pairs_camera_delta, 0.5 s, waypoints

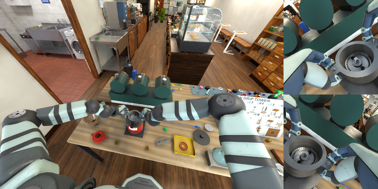R 4 157 670, -34 61 72, 15 -72 68, 15, tips 12 25 104, 20 53 106, 6 51 105, -9 36 47. L -108 143 683, 33 70 64, -16 71 -69, 15, tips 13 -24 104, 20 -53 106, 6 -51 105, -9 -36 47. Base. Head 10 45. Camera 1563, 0 -71 -71

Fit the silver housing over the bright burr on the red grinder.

R: position x=+0 y=+8 z=+8 rotation rx=+0.0 ry=-0.2 rz=-0.1 grip=-14 thumb thumb_x=-2 thumb_y=+19 thumb_z=-7 index index_x=-2 index_y=-13 index_z=-4 middle middle_x=+0 middle_y=-7 middle_z=-3 ring ring_x=+0 ring_y=+0 ring_z=+0 | L: position x=+0 y=+9 z=+9 grip=-15 thumb thumb_x=+3 thumb_y=-21 thumb_z=-8 index index_x=-1 index_y=+12 index_z=-4 middle middle_x=-1 middle_y=+9 middle_z=-3 ring ring_x=+0 ring_y=+0 ring_z=+0 | base forward=+0 left=+0 turn_left=+0.0
